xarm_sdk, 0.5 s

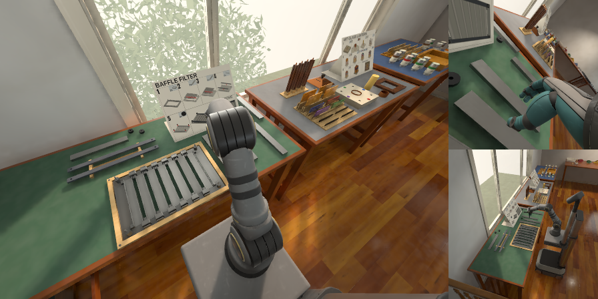R 474 -211 74, -1 2 -100, -2 -100 -2, 44, tips 13 11 105, 18 67 105, 4 67 105. Base. Camera 7 119 652, 56 -33 -76, -51 -86 0
arm.set_servo_cartesian([474.3, -211.3, 73.8, -178.7, 0.4, -1.2])
arm.set_gripper_position(461)
arm.move_thumb(12.7, 10.9, 104.8)
arm.move_index(17.5, 67.4, 105.5)
arm.move_middle(3.7, 67.0, 105.3)
base.move(0.0, 0.0, 0.0)

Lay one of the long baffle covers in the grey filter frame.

arm.set_servo_cartesian([482.0, -256.4, 45.6, -179.7, 0.1, -1.5])
arm.set_gripper_position(460)
arm.move_thumb(13.0, 10.5, 104.7)
arm.move_index(17.7, 67.9, 105.5)
arm.move_middle(3.8, 66.9, 105.3)
base.move(0.0, -0.2, 0.0)
